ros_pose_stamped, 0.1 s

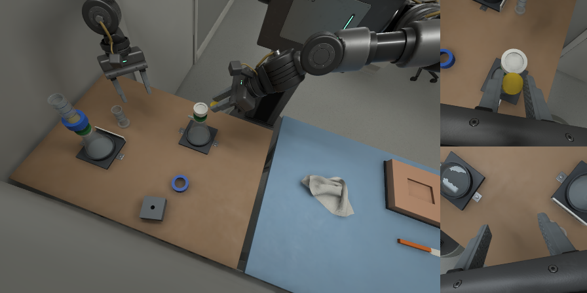R 537 -461 180, 22 27 -94, 76 -65 -1, 65. L 500 -218 217, 13 -66 -74, -98 -19 0, 28. Camera 873 -138 685, -46 -5 -89, -32 94 12
right_pose: {position: {x: 0.5370, y: -0.4606, z: 0.1796}, orientation: {x: -0.894, y: -0.412, z: -0.158, w: 0.077}}
right_gripper: {position: 0.0649}
left_pose: {position: {x: 0.4998, y: -0.2176, z: 0.2170}, orientation: {x: 0.721, y: -0.592, z: 0.279, w: 0.227}}
left_gripper: {position: 0.0281}

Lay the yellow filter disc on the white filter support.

right_pose: {position: {x: 0.5453, y: -0.5255, z: 0.1619}, orientation: {x: -0.950, y: -0.277, z: -0.137, w: 0.040}}
left_pose: {position: {x: 0.5003, y: -0.2173, z: 0.2169}, orientation: {x: 0.720, y: -0.592, z: 0.280, w: 0.228}}
left_gripper: {position: 0.0000}
